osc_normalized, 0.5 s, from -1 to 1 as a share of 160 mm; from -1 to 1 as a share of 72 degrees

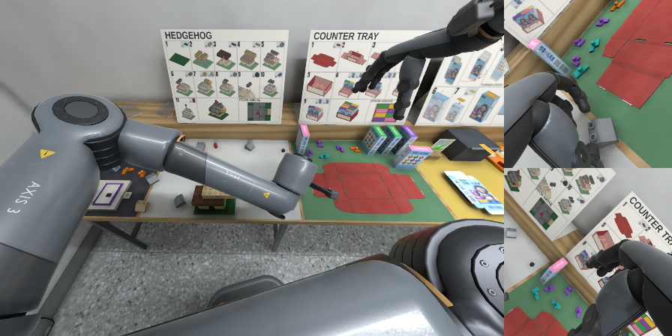R 400 -377 306, 0 0 -100, 100 1 0, 96, tips 17 -13 122, 29 106 123, 6 107 125, -18 107 121. L 387 -235 28, 0 -1 -100, -81 58 -1, 25, tips 17 -18 108, 27 -75 109, 6 -44 75, -13 -40 66. Head -14 51. Camera 124 -19 497, 61 -15 -77, -24 -97 0

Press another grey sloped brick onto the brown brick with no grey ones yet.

[0.001, 0.001, 0.000, 0.000, 0.000, 0.000, -1.00, 0.000, 0.000, 0.000, 0.000, 0.000, 0.000, 0.000, 0.000, 0.000, 0.000, 0.000, 0.000, -0.004, 0.003, -0.106, 0.000, 0.000, 0.000, 0.48, 0.000, 0.000, 0.000, 0.000, 0.000, 0.000, 0.000, 0.000, 0.000, 0.000, 0.000, 0.000, 0.000, 0.000]
